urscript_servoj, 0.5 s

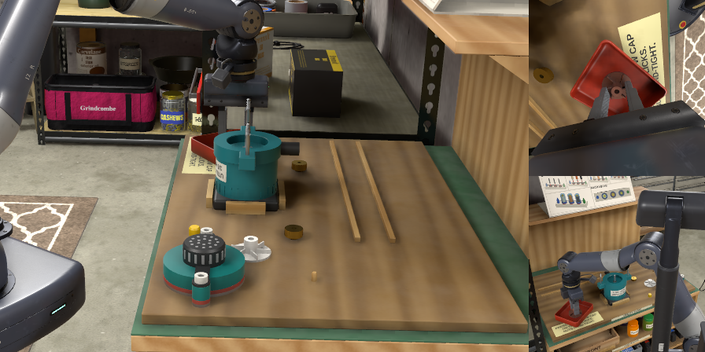R joints -71 37 69 0 74 -52, 226 482 43, 0 -1 -100, -84 -55 0, 31. Torso joints 405. Camera 1040 -715 525, -50 79 -35, 84 54 3
servoj([-1.2405, 0.6452, 1.2059, -0.0063, 1.2952, -0.9100])
rq_move(184)
set_torso([0.405])

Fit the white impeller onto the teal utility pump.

servoj([-1.2364, 0.5748, 1.0121, -0.0064, 1.5588, -0.9159])
rq_move(177)
